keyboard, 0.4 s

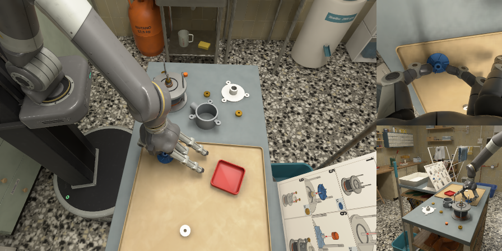R -88 681 318, 4 100 -1, 96 -4 -27, 28, tips 0 -27 158, 30 124 157, 0 25 160, -30 125 157. Camera 1563, -2 85 53, 100 2 0

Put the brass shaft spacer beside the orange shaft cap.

> r27 w4 index 0 1 -1
